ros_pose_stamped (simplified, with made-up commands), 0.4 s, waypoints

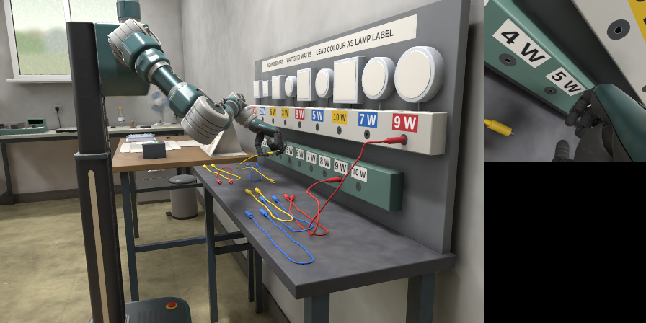R 494 -131 883, 5 -29 -96, 98 -19 11, 10, tips 17 29 106, 17 65 108, 7 43 74, -10 40 66, -21 39 59. Base. Camera 124 -1269 1085, 22 96 -18, 97 -23 -3
pose: {position: {x: 0.4943, y: -0.1313, z: 0.8826}, orientation: {x: 0.768, y: 0.623, z: -0.070, w: 0.129}}
gripper: {position: 0.0098}
thumb: {thumb_x: 0.0175, thumb_y: 0.0295, thumb_z: 0.1062}
index: {index_x: 0.0175, index_y: 0.0653, index_z: 0.1076}
middle: {middle_x: 0.0066, middle_y: 0.0432, middle_z: 0.0741}
ring: {ring_x: -0.0099, ring_y: 0.0403, ring_z: 0.0658}
little: {little_x: -0.0213, little_y: 0.0389, little_z: 0.0593}
base: {forward: 0.0000, left: 0.0000, turn_left: 0.000}

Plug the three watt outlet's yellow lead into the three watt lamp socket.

pose: {position: {x: 0.4883, y: -0.0826, z: 0.8347}, orientation: {x: 0.704, y: 0.689, z: -0.121, w: 0.121}}
gripper: {position: 0.0103}
thumb: {thumb_x: 0.0168, thumb_y: 0.0286, thumb_z: 0.1065}
index: {index_x: 0.0174, index_y: 0.0651, index_z: 0.1076}
middle: {middle_x: 0.0066, middle_y: 0.0433, middle_z: 0.0742}
ring: {ring_x: -0.0100, ring_y: 0.0404, ring_z: 0.0654}
little: {little_x: -0.0210, little_y: 0.0390, little_z: 0.0593}
base: {forward: 0.0000, left: 0.0001, turn_left: 0.000}
